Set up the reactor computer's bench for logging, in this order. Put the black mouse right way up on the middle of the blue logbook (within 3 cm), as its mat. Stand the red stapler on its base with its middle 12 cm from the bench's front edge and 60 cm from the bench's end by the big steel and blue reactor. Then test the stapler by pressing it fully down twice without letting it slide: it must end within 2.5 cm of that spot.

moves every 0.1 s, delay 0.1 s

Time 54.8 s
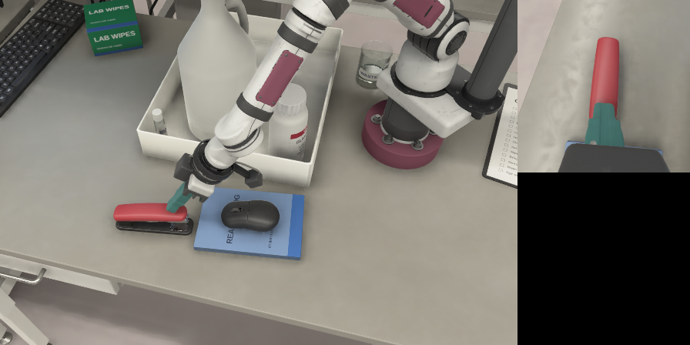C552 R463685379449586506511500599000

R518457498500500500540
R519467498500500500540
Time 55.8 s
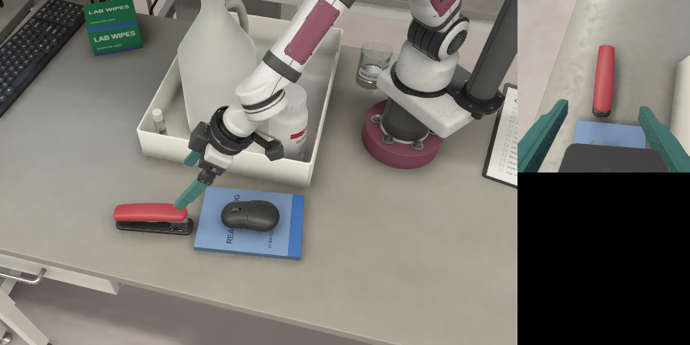C552 R471668378449586506511500599080

hold
hold
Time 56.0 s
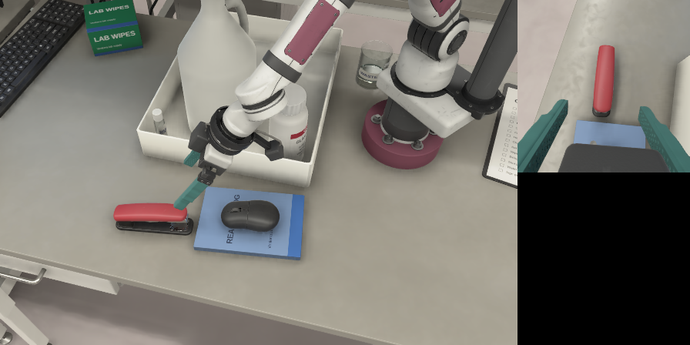C552 R471668378449586506511500599080

hold
hold
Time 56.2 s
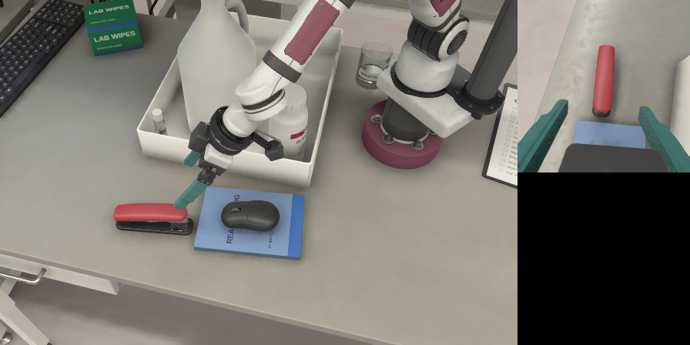C552 R471668378449586506511500599080

done
